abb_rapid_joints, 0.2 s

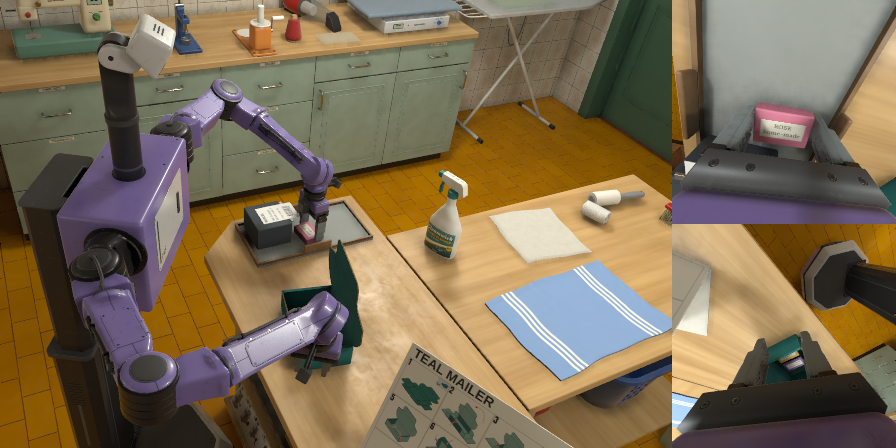R joints 97 61 81 106 -46 -96 -16, 481 -223 1036, -6 23 -97, -100 2 7, 46. L joints 93 82 62 106 -75 -79 -96, 425 428 884, 0 0 -100, 60 -80 0, 78. Torso joints 824. Base. Camera 495 -1104 2111, 0 79 -62, 99 7 9
T_ROB_R: MoveAbsJ [97.1,60.9,81.4,106.0,-46.2,-96.0,-16.2], vmax, fine, tool0;
T_ROB_R: g_MoveTo 46.2;
T_ROB_L: MoveAbsJ [93.3,82.2,62.2,105.9,-74.5,-78.7,-96.0], vmax, fine, tool0;
T_ROB_L: g_MoveTo 77.6;
Set_torso [824.4];
Set_base [0.0,0.0,0.0];

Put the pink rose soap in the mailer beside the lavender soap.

T_ROB_R: MoveAbsJ [97.1,61.0,81.4,106.1,-46.3,-96.0,-16.2], vmax, fine, tool0;
T_ROB_L: MoveAbsJ [95.2,83.4,63.2,107.2,-72.8,-82.0,-94.9], vmax, fine, tool0;
T_ROB_L: g_MoveTo 70.6;
